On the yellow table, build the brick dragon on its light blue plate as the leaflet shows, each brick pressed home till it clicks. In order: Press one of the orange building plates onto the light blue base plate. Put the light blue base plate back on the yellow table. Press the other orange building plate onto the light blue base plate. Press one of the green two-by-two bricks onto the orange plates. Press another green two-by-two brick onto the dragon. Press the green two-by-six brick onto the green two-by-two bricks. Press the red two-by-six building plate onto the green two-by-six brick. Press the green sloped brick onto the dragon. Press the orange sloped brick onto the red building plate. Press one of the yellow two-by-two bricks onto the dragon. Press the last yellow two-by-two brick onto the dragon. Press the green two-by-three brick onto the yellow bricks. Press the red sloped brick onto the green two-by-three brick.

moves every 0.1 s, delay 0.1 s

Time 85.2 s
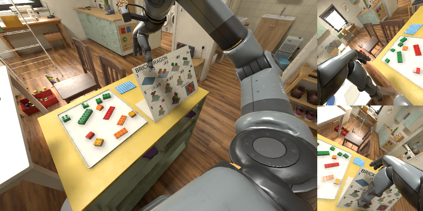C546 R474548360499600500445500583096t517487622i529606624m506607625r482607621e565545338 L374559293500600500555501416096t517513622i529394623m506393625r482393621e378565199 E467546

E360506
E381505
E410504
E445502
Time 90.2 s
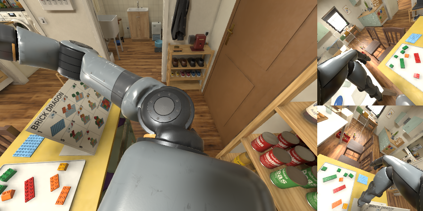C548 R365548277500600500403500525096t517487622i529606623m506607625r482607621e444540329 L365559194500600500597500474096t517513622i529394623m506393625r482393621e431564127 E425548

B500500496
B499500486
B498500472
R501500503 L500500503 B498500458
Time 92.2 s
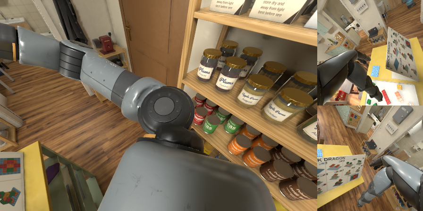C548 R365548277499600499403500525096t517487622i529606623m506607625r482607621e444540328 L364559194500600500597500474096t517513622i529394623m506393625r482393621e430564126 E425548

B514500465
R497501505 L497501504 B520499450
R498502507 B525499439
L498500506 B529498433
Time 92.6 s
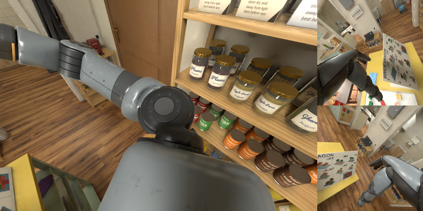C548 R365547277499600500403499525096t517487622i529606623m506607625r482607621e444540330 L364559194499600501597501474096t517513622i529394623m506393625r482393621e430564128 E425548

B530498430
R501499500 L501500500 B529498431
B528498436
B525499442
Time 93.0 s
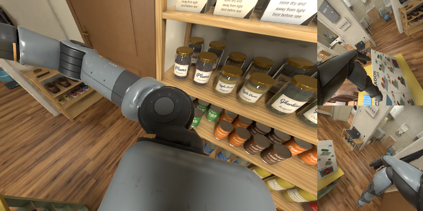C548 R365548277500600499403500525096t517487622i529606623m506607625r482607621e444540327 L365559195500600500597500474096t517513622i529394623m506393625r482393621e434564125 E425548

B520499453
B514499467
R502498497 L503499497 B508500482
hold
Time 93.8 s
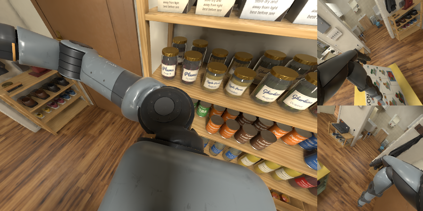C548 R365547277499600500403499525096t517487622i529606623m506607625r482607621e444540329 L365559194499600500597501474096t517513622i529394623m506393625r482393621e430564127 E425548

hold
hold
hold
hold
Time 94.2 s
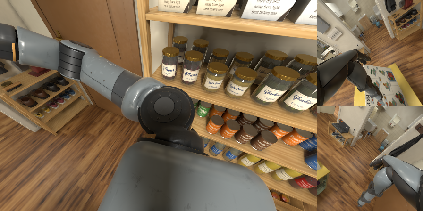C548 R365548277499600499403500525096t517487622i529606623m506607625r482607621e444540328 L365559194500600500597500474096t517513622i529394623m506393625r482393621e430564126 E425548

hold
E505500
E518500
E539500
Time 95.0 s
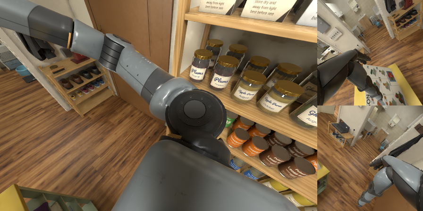C548 R384548314499600500415500552096t517487622i529606623m506607625r482607621e475540341 L359559235500600500585501447096t517513622i529394623m506393625r482393621e403564151 E442548

E650501
E664501
E674501
E679501
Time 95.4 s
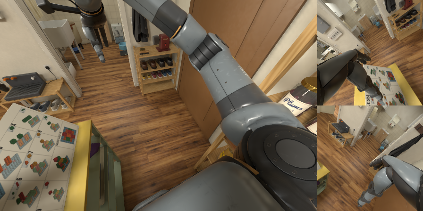C549 R457548367499600500464500593096t517487622i529606623m506607625r482607621e545540333 L390559319500600500535500406096t517513622i529394623m506393625r482393621e374564226 E479548

E680501
E677501
E669501
E657501
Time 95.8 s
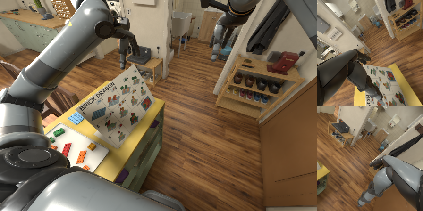C549 R564547358500600501539500592096t517487622i529606623m506607625r482607621e603539272 L482559371500600500460500408096t517513622i529394623m506393625r482393621e406564316 E524549

E642501
E623501
E600501
E575501
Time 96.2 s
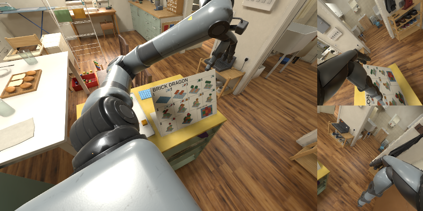C549 R624547299500600501585500553096t517487622i529606623m506607625r482607621e607539206 L564558356500600500415500448096t517513622i529394623m506393625r482393621e470564355 E558549

E549500
hold
hold
hold
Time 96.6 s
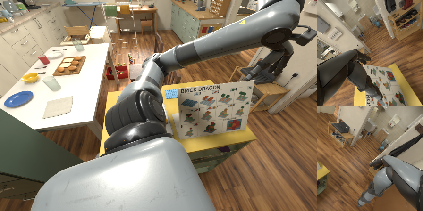C549 R636547271500600501594500534096t517487622i529606623m506607625r482607621e599539183 L589558339500600500406500467096t517513622i529394623m506393625r482393621e497564358 E571549

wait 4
Lm500501500
Lm500515500r501508501
Lm500547486r503537497
Li500501500m500555466r505562472
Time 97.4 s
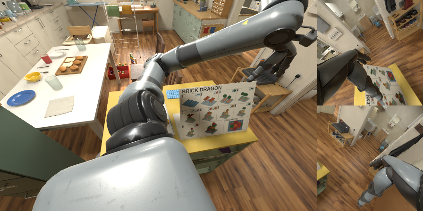C549 R636547270500600501594500533096t517487622i529606623m506607625r482607621e599539183 L590558339500600500405500468096t517513622i529394623m506397625r482395621e498564358 E571549

Lm500543454r504555453
Lm500519464r502528452
Lr500506472
Lr500500490
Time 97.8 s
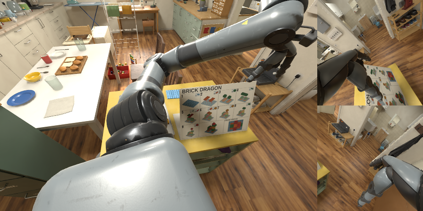C549 R636547270500600501594500533096t517487622i529606623m506607625r482607621e599539183 L590558339500600500405500468072t517513622i529395624m506455581r487460578e498564358 E571549

Lr500500496
hold
L502500501500500499500
L505499502500500498500
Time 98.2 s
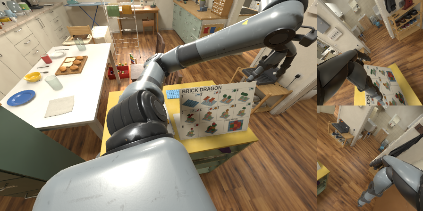C549 R636547270500600501594500533096t517487622i529606623m506607625r482607621e599539183 L590558339501600500405501468071t517513622i529395624m506457575r487460567e498564358 E571549

L509499504501499496500e498495501
L513498506502499494500e495492502
L515497508502499493500e495492502
L518496509502500492500e494493502
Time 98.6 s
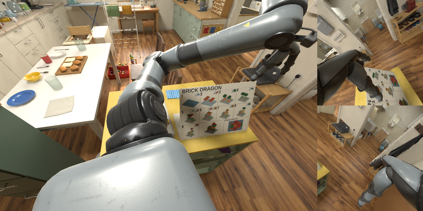C549 R636547270500600501594500533096t517487622i529606623m506607625r482607621e599539183 L595558341507600502406507467071t517513622i529395624m506457575r487460567e497562358 E571549

L521496511503500490500e493491502
L523495514504500488500e492490502
L524493517505501487500e491488502
L524492519506501486500e490486502
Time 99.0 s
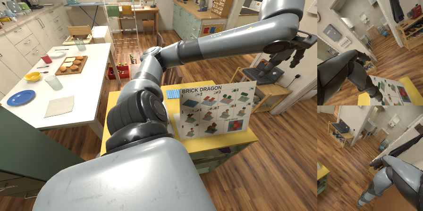C549 R636547270500600501594500533096t517487622i529606623m506607625r482607621e599539183 L605555347522597507408523468071t517513622i529395624m506457575r487460567e495558359 E571549

L523491521507502485500e491488501
L522491522509504485500e489487501
L520490522510505485500e487483501
L516490523511507486500e486482500
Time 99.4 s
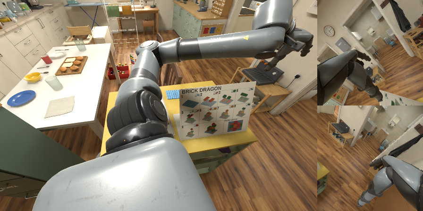C549 R636548270500600501594500533096t517487622i529606623m506607625r482607621e599539182 L615552356542589517414545476071t517513622i529395623m506457575r487460567e491552360 E571549

L513490523512509487500e487481499
L508492522513510488500e484484499
L503495520514512489500e483484498
L498498518515514491500e484482497
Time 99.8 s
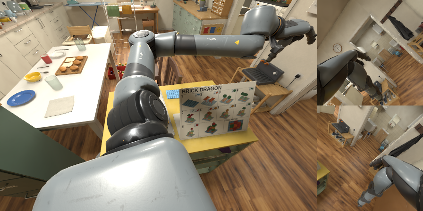C549 R636548270500600501594500533096t517487622i529606623m506607625r482607621e599539183 L621547366560576525422562497071t517513622i529395623m506457575r487460567e486545360 E571549

L492502516515515494500e484482496
L485507515514517498500
L478512513513518501500
L472515512512518503500
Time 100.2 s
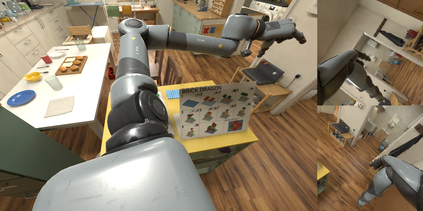C549 R636548270500600501594500533096t517487622i529606623m506607625r482607621e599539182 L616548373570566526429564529071t517513622i529395623m506457575r487460567e479537358 E571549

L464521512511518506500
L456524512509518510500
L449527511507518512500
L443528511505517514500
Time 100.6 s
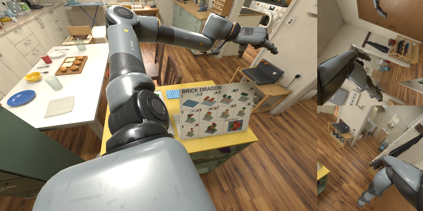C549 R636548270500600501594500533096t517487622i529606623m506607625r482607621e599539183 L600557378569570518434550556071t517513622i529395623m506457575r487460567e472529354 E571549

L438527511503516516500
L434524509501515518500e486489490
L431521508499513518500e486491490
L431517506497511518500e487491490
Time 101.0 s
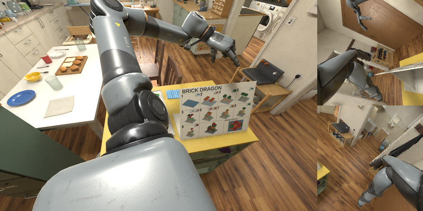C549 R636547270500600501594500533096t517487622i529606623m506607625r482607621e599539183 L572569382554584508440532573071t517513622i529395623m506457575r487460567e465522349 E571549

L431514505496510518500e489491491
L433509503495509517500e490492491
L437506501494507517500e491493491
L442503499494505516500e492495492
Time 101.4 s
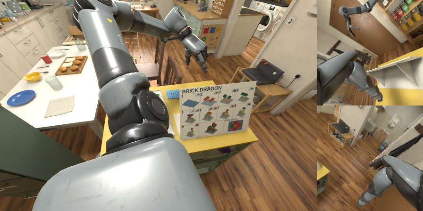C549 R636547270500600501594500533096t517487622i529606623m506607625r482607621e599539183 L542575383532595497443522579071t517513622i529395623m506457575r487460567e459518345 E571549

L448500498494504514500e492495492
L454498497494503511500e494496494
L462497497494502510500e495497495
L470497497495502508500e497498497
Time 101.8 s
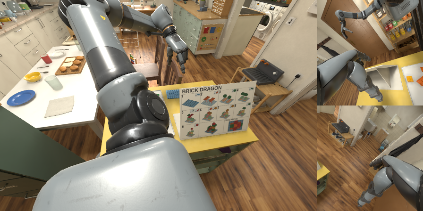C549 R636547270500600501594500533096t517487622i529606623m506607625r482607621e599539183 L519575382514598487443519580071t517513622i529395623m506457575r487460567e455515341 E571549

L479497498496502506500e498498498
L487498498497501504500e499499499
L494499499
hold
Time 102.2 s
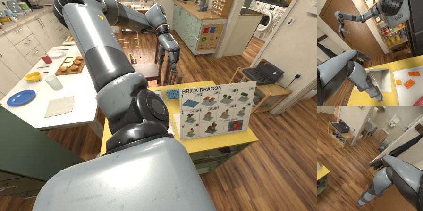C549 R636547270500600501594500533096t517487622i529606623m506607625r482607621e599539183 L510574381506598482443518580071t517513622i529395623m506457575r487460567e454515339 E571549

hold
hold
L497508497501499500500t500495501i499510501
L494516495502498501500t500490502i499516501
L489525494502496501500t500490501i499515497
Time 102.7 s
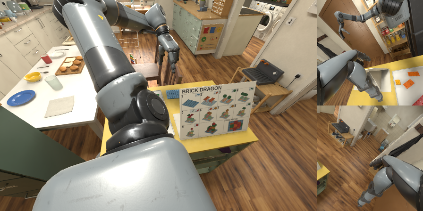C549 R636548270500600501594500533096t517487622i529606623m506607625r482607621e599539182 L509575380506598482443518580069t517512622i529398624m506457575r487460567e453514339 E571549

L484533493503495501500t500489500i499513490
L480541492503495501500t500489494i499513485
L478546490503495501500t500487488i499511488
L479549488504495501500t500488485i500503494
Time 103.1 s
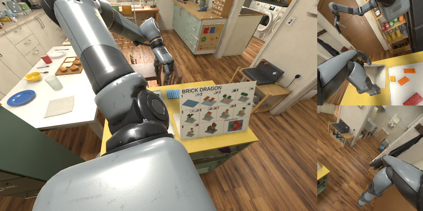C549 R636547270500600501594500533096t517487622i529606623m506607625r482607621e599539183 L503589378505599486437514577043t517497623i527419615m506457575r487460567e451512336 E571549

L482550487504495501500t500490490i500498500e495504499
L485550485503496501500t500496500i500505499m500500499r500500499
L488550483503496501500t500501499i500502499m500499500r500499500
L491550481504495502500t500500499i500501500r500499500
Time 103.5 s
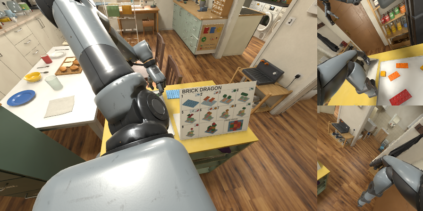C549 R636547270500600501594500533096t517487622i529606623m506607625r482607621e599539183 L496611372505599491432510572028t517484610i527423610m506457575r487460566e450514336 E571549

L494549479504495502500t501493496i500504499m500500498r500500498
L498547477503495501500t500498498i500499500m500501500r500501500
L501544477503495501500t500498499i500503499
L503538480504495502500t499502500i500497501m500500501
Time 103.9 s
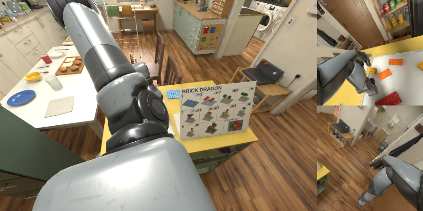C549 R636547270500600501594500533096t517487622i529606623m506607625r482607621e599539183 L493633364503600495426505567023t518481608i526427608m506456574r487460565e452517340 E571549

L503531484503496502500t500501500
L502523490502497501500
L501516494502498501500
L501508497
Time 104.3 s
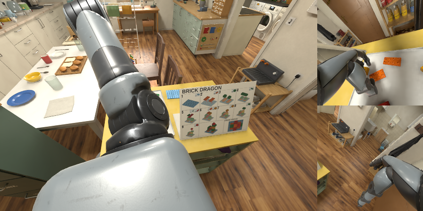C549 R636547270500600501594500533096t517487622i529606623m506607625r482607621e599539183 L494648357500600499422501563025t517482608i527425609m506456575r487460566e454522344 E571549

hold
hold
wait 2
L497503498500499500500e504499502
L495506497500498500500
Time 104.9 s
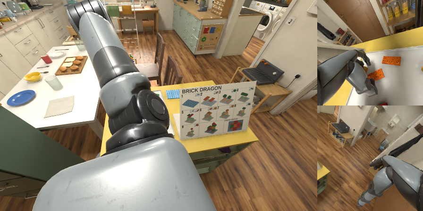C549 R636547270500600501594500533096t517487622i529606623m506607625r482607621e599539183 L494650357500600500422500562026t517482608i527425609m506456575r487460566e455523345 E571549

L496509497
L499511499
L500512500
L500510500
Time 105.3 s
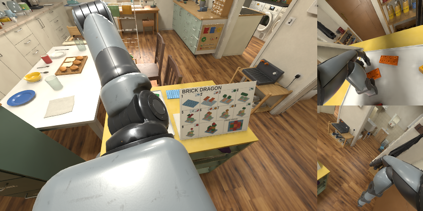C549 R636547270500600501594500533096t517487622i529606623m506607625r482607621e599539183 L493653356500600500420500561026t517482608i527425609m506456575r487460566e457525347 E571549

L500506500
hold
hold
hold
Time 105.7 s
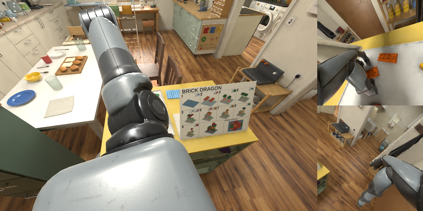C549 R636548270500600501594500533096t517487622i529606623m506607625r482607621e599539183 L493656356500600500421500561026t517482608i527425609m506456575r487460566e459527349 E571549

hold
L500502500
L500503500499500499500
hold
L500502499500500500500
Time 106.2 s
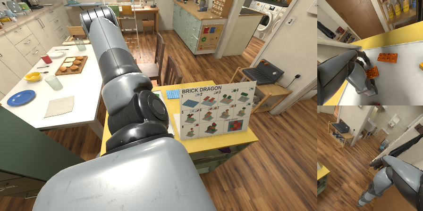C549 R636547270500600501594500533096t517487622i529606623m506607625r482607621e599539183 L493657356500600500420500561026t517482608i527425609m506456575r487460566e459527349 E571549

L500502499
L500502500
L500502500
L500503500
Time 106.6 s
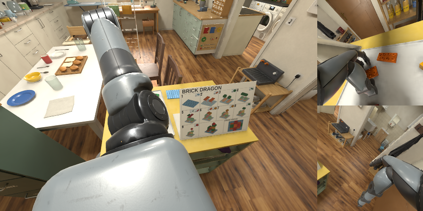C549 R636547270500600501594500533096t517487622i529606623m506607625r482607621e599539183 L493658356500600500420500561026t517482608i527425609m506456575r487460566e459528350 E571549

hold
L499502500
L499502500
L500502500
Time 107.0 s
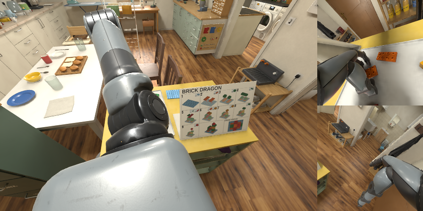C549 R636547270500600501594500533096t517487622i529606623m506607625r482607621e599539183 L493659356500600500420500561026t517482608i527425609m506456575r487460566e460529350 E571549

L500502499
L500502499
L500502500
L500503500
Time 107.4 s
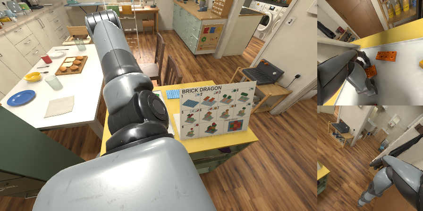C549 R636547270500600501594500533096t517487622i529606623m506607625r482607621e599539183 L493660356500600500420500561026t517482608i527425609m506456575r487460566e460529350 E571549

hold
L500502500
L500500500
hold
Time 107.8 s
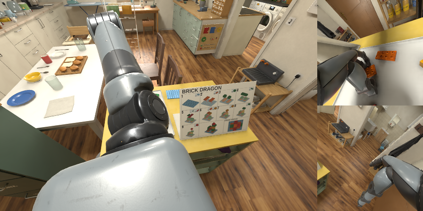C549 R636547270500600501594500533096t517487622i529606623m506607625r482607621e599539183 L493661356500600500420501561026t517482608i527425609m506456575r487460566e461530351 E571549

hold
hold
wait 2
L502496501
L504492501
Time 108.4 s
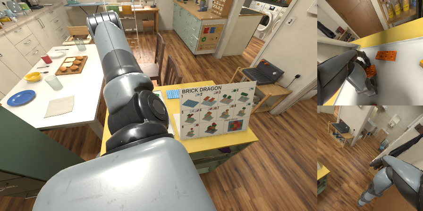C549 R636547270500600501594500533096t517487622i529606623m506607625r482607621e599539183 L493660356500600500420500561026t517482608i527425609m506456575r487460566e461530351 E571549

L506493503
L507498504
L504502504
L501504501
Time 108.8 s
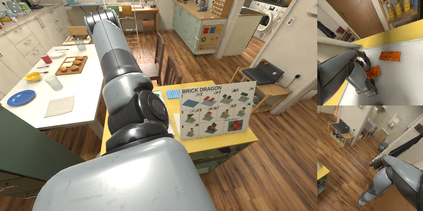C549 R636547270500600501594500533096t517487622i529606623m506607625r482607621e599539183 L495658357500600500420500561026t517482608i527425609m506456575r487460566e460529350 E571549

L500503500
hold
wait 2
Lt500494500i500506500
Lt500489500i499511500
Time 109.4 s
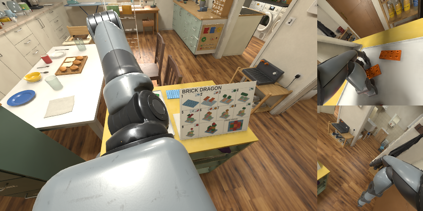C549 R636547270500600501594500533096t517487622i529606623m506607625r482607621e599539183 L496659357500600500420500561026t517482608i527425609m506456575r487460566e461530351 E571549

Lt500489500i499512500
Lt500492500i499511500
Lt500501500i500502499
Lt501501498i500505496m500500499r500499499
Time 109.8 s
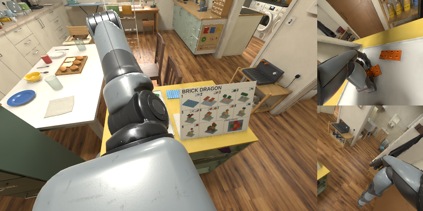C549 R636547270500600501594500533096t517487622i529606623m506607625r482607621e599539183 L496659357500600500420500561014t517475609i526433611m506456575r487460566e461529351 E571549

Lt501497497i500508494m500500497r500500497
Lt501492496i499509495
Lm500500497r500500497
Lt500491497i499511496m500500497r500500497
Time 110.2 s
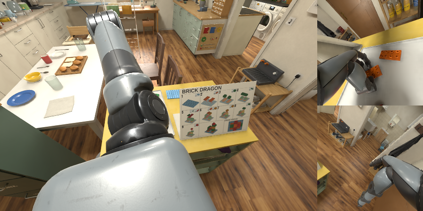C549 R636547270500600501594500533096t517487622i529606623m506607625r482607621e599539183 L495659357500600500420500561012t518475607i525437608m506456572r487460564e461529351 E571549

Lm500500497r500500497
Li499512495m500500497r500500497
Lt501492497m500500497r500500497
L500497500
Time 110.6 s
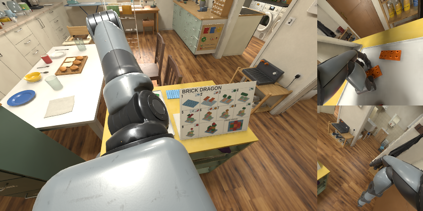C549 R636547270500600501594500533096t517487622i529606623m506607625r482607621e599539183 L495659357500600500420500561011t518474607i525436609m506456569r487460560e461529351 E571549

L500490500m500500497r500499498
L500483505500499500500
L498480515500497500500
L497483528500493500500m500499498r500499499
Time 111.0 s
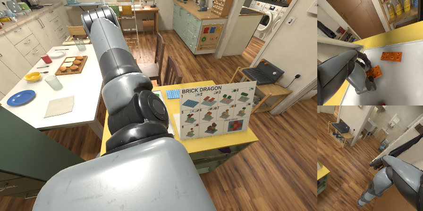C549 R636548270500600501594500533096t517487622i529606623m506607625r482607621e599539182 L495655358500600500420500560011t518474608i525437609m506456565r487459558e459527349 E571549

L498489540500489500500
L501494548500487500500
L505497551500486500500
L510499551500486500500
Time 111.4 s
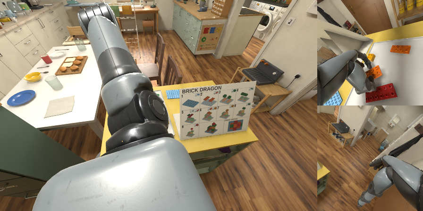C549 R636547270500600501594500533096t517487622i529606623m506607625r482607621e599539183 L495649374500600500412500548012t518474608i525437609m506455564r487458557e459526349 E571549

L514499550501486501500
L519499547501486501500
L525500545501485500500
L530501542501485500500
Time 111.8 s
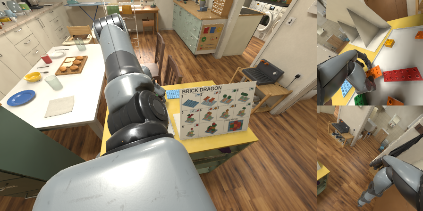C549 R636547270500600501594500533096t517487622i529606623m506607625r482607621e599539183 L500649396500600499404500529012t517474608i525437609m506455563r487458557e465533353 E571549

L534501539501486500500
L538502535501486500500
L542503531501485500500
L544503527502485500500
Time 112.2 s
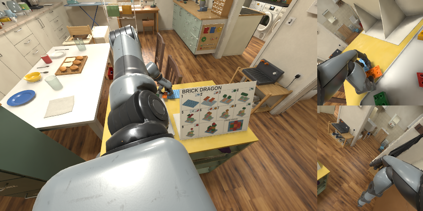C549 R636547270500600501594500533096t517487622i529606623m506607625r482607621e599539182 L514649413500600499400500508012t517474608i525437609m506455563r487458557e472542357 E571549

L543504522502486500500
L540506517501486500500
L534508512501486500500
L524509507501488501500
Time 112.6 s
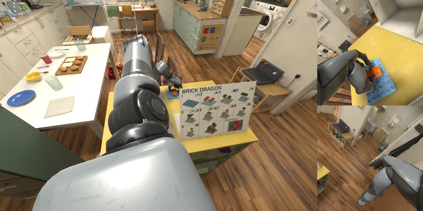C549 R636547270500600501594500533096t517487622i529606623m506607625r482607621e599539183 L532651423500600499401500486012t517474608i525437609m506455563r487458557e481549359 E571549

L512510502501492500500
L504509500501496500500
hold
L501501500
